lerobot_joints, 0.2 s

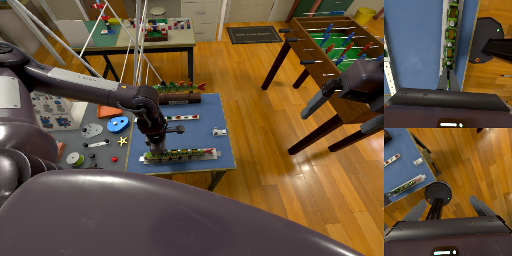R joints -17 139 44 121 -75 47 154, 386 -218 1229, 0 0 -100, 0 -100 0, 110. L joints 91 58 -119 127 -66 -17 -92, 322 216 900, 0 0 -100, -93 -37 0, 5. Torso joints 803. Base. Head 18 59. Camera 119 21 1498, 49 16 -86, 30 -95 0
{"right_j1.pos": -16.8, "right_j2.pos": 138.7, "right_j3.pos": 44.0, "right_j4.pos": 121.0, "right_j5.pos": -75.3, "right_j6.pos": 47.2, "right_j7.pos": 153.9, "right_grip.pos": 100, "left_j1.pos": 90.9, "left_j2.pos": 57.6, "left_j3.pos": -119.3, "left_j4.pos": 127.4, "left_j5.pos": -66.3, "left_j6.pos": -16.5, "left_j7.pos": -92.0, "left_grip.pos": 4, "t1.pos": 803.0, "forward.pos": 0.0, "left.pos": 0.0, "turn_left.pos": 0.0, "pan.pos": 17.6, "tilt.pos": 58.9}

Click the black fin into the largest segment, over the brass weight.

{"right_j1.pos": -16.8, "right_j2.pos": 138.7, "right_j3.pos": 44.0, "right_j4.pos": 121.0, "right_j5.pos": -75.3, "right_j6.pos": 47.2, "right_j7.pos": 153.9, "right_grip.pos": 100, "left_j1.pos": 90.2, "left_j2.pos": 57.4, "left_j3.pos": -119.5, "left_j4.pos": 126.9, "left_j5.pos": -65.7, "left_j6.pos": -17.1, "left_j7.pos": -92.4, "left_grip.pos": 0, "t1.pos": 803.0, "forward.pos": 0.0, "left.pos": 0.0, "turn_left.pos": 0.0, "pan.pos": 17.6, "tilt.pos": 58.9}
